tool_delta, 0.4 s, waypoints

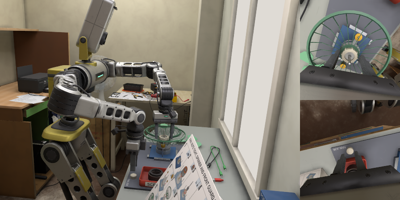R -42 517 960, 0 100 0, 11 0 99, 28. L 88 479 1192, 0 100 0, -99 0 -12, 61. Base. Camera 579, 1 25 97, 100 -4 0

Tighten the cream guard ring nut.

R501500501 L501501499500500395500 B500500500
